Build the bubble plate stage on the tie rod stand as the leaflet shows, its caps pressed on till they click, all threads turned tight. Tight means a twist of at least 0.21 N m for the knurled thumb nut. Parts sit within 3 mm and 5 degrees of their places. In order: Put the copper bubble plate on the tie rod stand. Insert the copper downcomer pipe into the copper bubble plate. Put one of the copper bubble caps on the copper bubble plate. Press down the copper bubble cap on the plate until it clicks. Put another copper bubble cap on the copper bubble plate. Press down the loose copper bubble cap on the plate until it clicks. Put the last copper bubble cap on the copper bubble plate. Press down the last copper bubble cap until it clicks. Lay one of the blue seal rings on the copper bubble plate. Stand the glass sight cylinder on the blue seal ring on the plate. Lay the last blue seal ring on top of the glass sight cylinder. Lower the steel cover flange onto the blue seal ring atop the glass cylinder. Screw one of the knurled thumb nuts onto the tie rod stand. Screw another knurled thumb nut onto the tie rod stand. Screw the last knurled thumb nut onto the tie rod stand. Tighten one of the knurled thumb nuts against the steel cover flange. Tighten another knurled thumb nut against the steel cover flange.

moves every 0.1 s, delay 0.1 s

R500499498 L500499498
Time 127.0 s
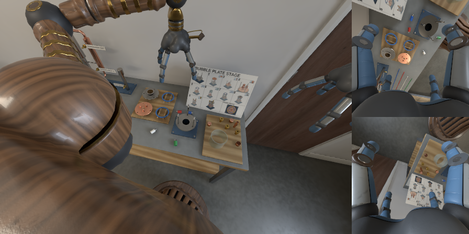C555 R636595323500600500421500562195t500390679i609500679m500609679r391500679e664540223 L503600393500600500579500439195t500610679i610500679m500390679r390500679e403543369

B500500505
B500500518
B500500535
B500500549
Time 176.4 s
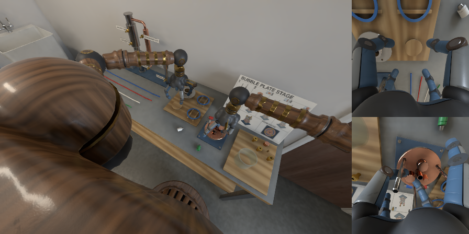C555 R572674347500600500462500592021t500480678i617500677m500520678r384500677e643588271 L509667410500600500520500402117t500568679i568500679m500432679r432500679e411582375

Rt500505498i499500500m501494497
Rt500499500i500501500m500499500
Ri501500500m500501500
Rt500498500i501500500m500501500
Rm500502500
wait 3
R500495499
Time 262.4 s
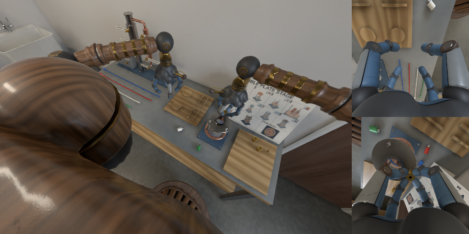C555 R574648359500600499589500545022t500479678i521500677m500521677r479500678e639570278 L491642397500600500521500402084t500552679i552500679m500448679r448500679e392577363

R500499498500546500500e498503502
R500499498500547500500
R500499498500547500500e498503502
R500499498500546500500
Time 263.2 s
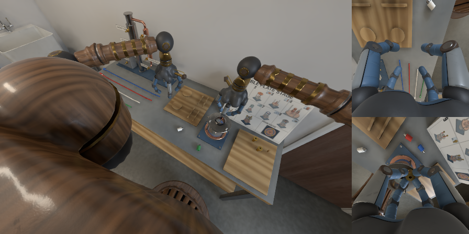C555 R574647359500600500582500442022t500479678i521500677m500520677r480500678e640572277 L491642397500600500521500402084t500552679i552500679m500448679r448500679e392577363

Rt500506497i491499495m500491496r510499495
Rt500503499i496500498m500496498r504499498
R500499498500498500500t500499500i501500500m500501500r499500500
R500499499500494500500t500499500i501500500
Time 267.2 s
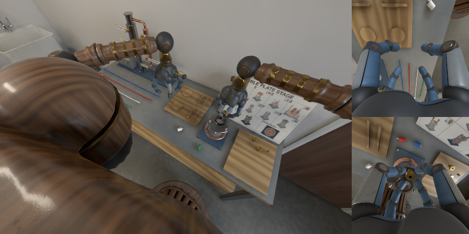C555 R574647359499600499559500419040t500470678i530500679m500530679r470500679e640567278 L491642397500600500521500402084t500552679i552500679m500448679r448500679e393577363

hold
R500499498501501500500i499500500r501500500
R500499498501502500500t500505500i494500500m500494500r506500500e498496503
R500500498500503500500t500511500i488500500m500489500r512500500e497498503
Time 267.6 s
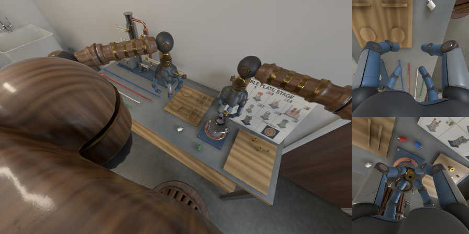C555 R574647359499600500558500419040t500470678i529500679m500530679r470500679e640567278 L491642397500600500521500402084t500552679i552500679m500448679r448500679e392577363

R500500498500507500500t500511501m500489500
R500499498500514500500t500502499i495500498m500496498r505500498
R501500498500528500500t500503496i491500494m500493495r507499495
R501500498500540500500t500508494i486500491m499488492r512499492e499501501
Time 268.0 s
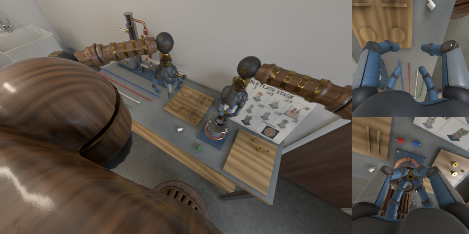C555 R574647359499600500543500410025t500477679i522499680m500522679r479501679e640567278 L491642397500600500521500402084t500552679i552500679m500448679r448500679e393577363

R500499499500546500500i486501492r513499493
R500498499500547499500i487502493m500490495e498501502
R500498498500547499500e499499501
R500498498500547500500
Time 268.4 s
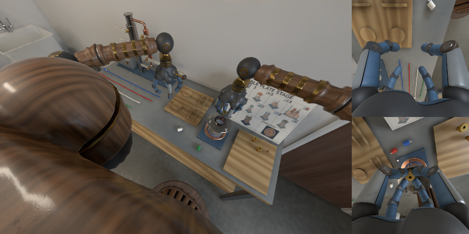C555 R574648359500600500466500406022t500479678i521499678m500520677r479501678e640567278 L491642397500600500521500402084t500552679i552500679m500448679r448500679e393577363

R500498498500547500500e499502501
R500499498500547500500
R500499498500547500500e499500501
R501498498500547500500
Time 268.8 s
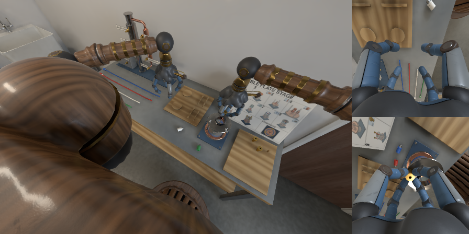C555 R574648359500600501412500452022t500479678i521500678m500520677r479501678e640567278 L491642397500600500521500402084t500552679i552500679m500448679r448500679e392577363

R501499498500546500500e498501502
R500499498500546500500
R500499498500547500500m500489495r513498494e498501502
R500499498500547500500
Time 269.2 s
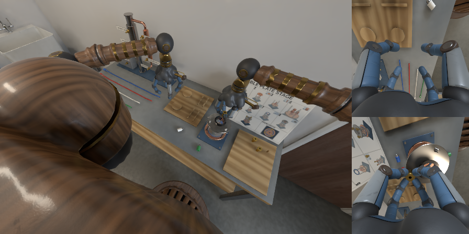C555 R574649359500600501401500513022t500479677i521500678m500521677r479501678e640569277 L491643397500600500521500402084t500552679i552500679m500448679r448500679e393578363

R500499498500547500500e498502502
R500499498500547500500
R500499498500547500500e498502502
R501499498499547500500
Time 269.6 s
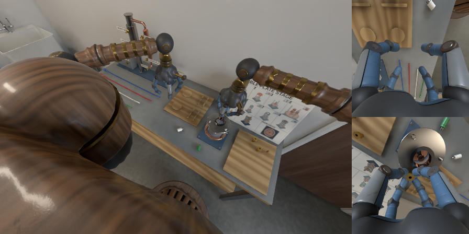C555 R574649359500600501442500582022t500479677i521500678m500521678r479501678e640569278 L491643397500600500521500402084t500552679i552500679m500448679r448500679e392578363

R501499498499547500500e498502502
R500499498500547500500
R500499498500547500500e499502501
R500499498500547500500r513497493
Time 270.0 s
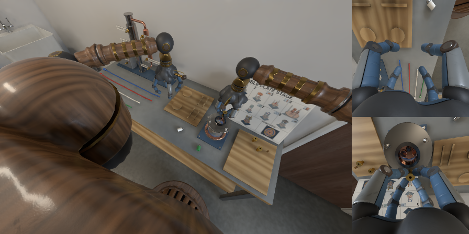C555 R574648359500600500511500599022t500479677i521500678m500521678r479501678e639569278 L491642397500600500521500402084t500552679i552500679m500448679r448500679e392577363

R500499498500546500500e498503502
R500499498500546500500
R500499498500547500500e498503502
R500499498500547500500
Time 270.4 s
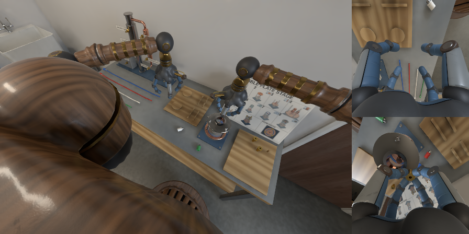C555 R574648359501600499574500567022t500479677i521500678m500521678r479500678e639570278 L491642397500600500521500402084t500552679i552500679m500448679r448500679e392577363

R500499498501547500500e499502501
R500499498501547500500
R500500498500547500500e498504502
R500499498500547501500
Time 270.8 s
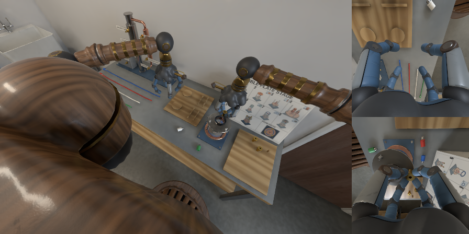C555 R574648359500600499600500501022t500479678i521500678m500520678r480500678e639571278 L491642397500600500521500402084t500552679i552500679m500448679r448500679e392577363

R500499498500547500500e499502501
R500500498500545500500
R500499498501530500500
R500499498501512500500
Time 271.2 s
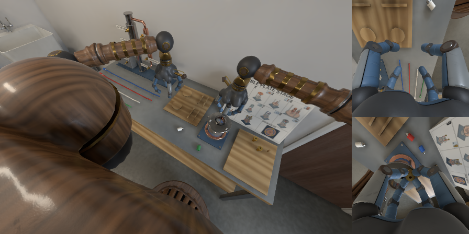C555 R574647359499600499584500445022t500479678i521500678m500520678r480500678e640571278 L491641397500600500521500402084t500552679i552500679m500448679r448500679e393577363

R500500498500502500500i489501495m500492496r510497495
Rt500505497i492501496m500494497r508497496
Rt500504498i493501497m500495498r506498497
R500499499500499500500t500502499i497500499m500498499r503499499
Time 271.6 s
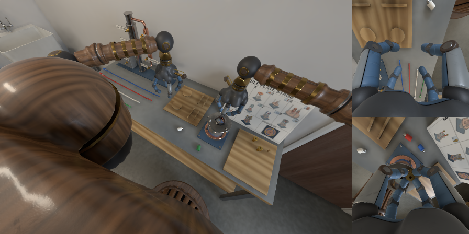C555 R574647359500600500581500441023t500478678i521500678m500521678r479500678e640572278 L491641397500600500521500402084t500552679i552500679m500448679r448500679e393577363

R500499499500498500500t500501500i500500499m500500499r500501500
R500500498500494500500t500499500i501500500m500501500r499500500
R500500498500488500500t500498500i502500500m500501500r499500500
R500499498500475500500t500498500i502500500m500502500r498500500e499497501
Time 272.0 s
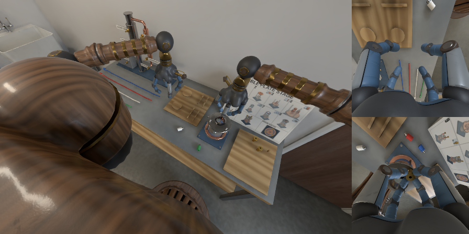C555 R574647359500600499585500447025t500477678i523500679m500522678r478500679e640572278 L491641397500600500521500402084t500552679i552500679m500448679r448500679e393577363

R500499499501461500500t500496500i505500500m500505500r495500500
R500499499501455500500t500495500i506500500m500506500r494500500e499497501
R500499498500454500500i505500500m500505501r494500500
R500498499500453500500e498499502
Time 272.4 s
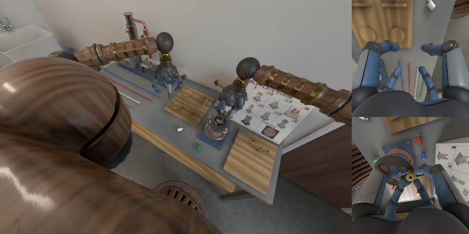C555 R574648359500600500600500504035t500472678i528500679m500527678r473500678e640572278 L491642397500600500521500402084t500552679i552500679m500448679r448500679e393578363

R500499499500453500500
R501499499500453500500m500501500e499497501
R500499498500453500500m500501500
R500499498500453500500e498498503
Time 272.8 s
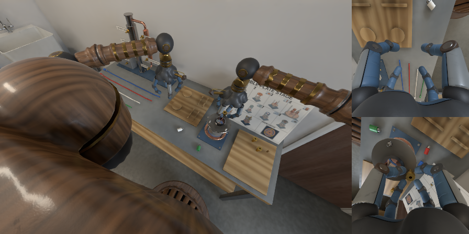C555 R574649359500600500572500569038t500471678i530500679m500529679r470500679e640571278 L491643397500600500521500402084t500552679i552500679m500448679r448500679e393578363

R500500498500453500500
R500498499500454500500e498499502
R501498499500454500500t500499501
R500500498500453500500e498499502
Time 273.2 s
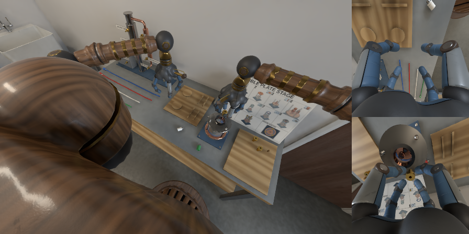C555 R574648359500600500499500600039t500471678i530500679m500529679r470500679e640569278 L491642397500600500521500402084t500552679i552500679m500448679r448500679e393577363

R500500498500453500500
R500499499500453500500e499498501
R500499498500453500500
R500498498500454500500e499499501
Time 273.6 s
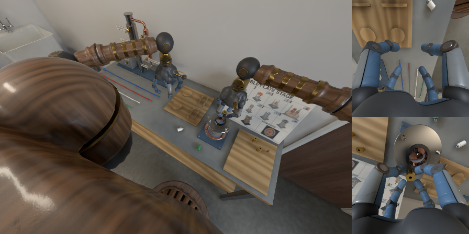C555 R574648359500600500439500580040t500470679i530500679m500529679r470500679e640569278 L491642397500600500521500402084t500552679i552500679m500448679r448500679e393577363

R500499498500454500500
R501499499500453500500e499499501
R500499499500453500500
R500499499501453500500e499499501
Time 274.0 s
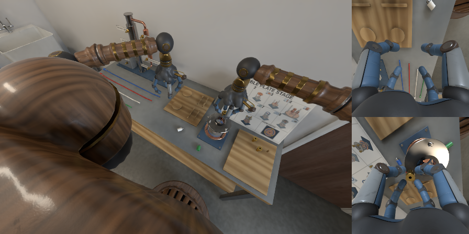C555 R574648359500600500402500520040t500470679i530500679m500529679r470500679e640568278 L491642397500600500521500402084t500552679i552500679m500448679r448500679e393577363

R500499498501453500500
R500499498500454500500e499499501
R500499498500454500500
R500499499500453500500e499500501
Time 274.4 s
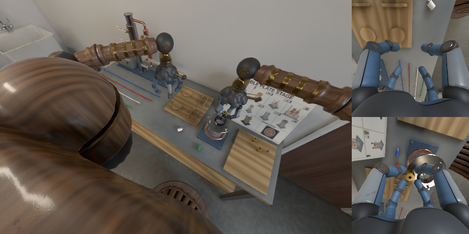C555 R574648359500600500418500442040t500470679i530500679m500529679r470500679e640568278 L491642397500600500521500402084t500552679i552500679m500448679r448500679e392578363

R500499499500453500500
R500499499501453500500e499500501
R500499498501453500500
R501499498500453500500e499500501
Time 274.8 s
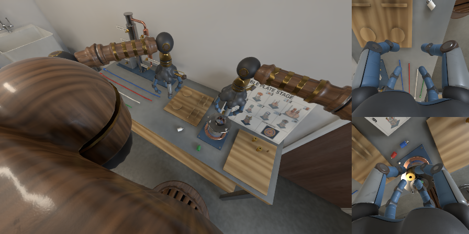C555 R574648359500600500478500402040t500470679i530500679m500529679r470500679e640568278 L491642397500600500521500402084t500552679i552500679m500448679r448500679e393578363

R501499498500454500500
R500499499500454500500e499500501
R500499499500453500500
R500499499500465500500
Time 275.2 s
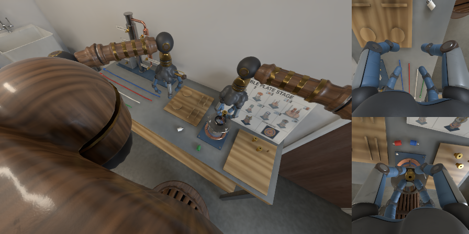C555 R574647359500600500548500412040t500470679i530500679m500529679r470500679e640567278 L491642397500600500521500402084t500552679i552500679m500448679r448500679e393577363

R500499498500485500500
Re499498501
hold
Rt500501500
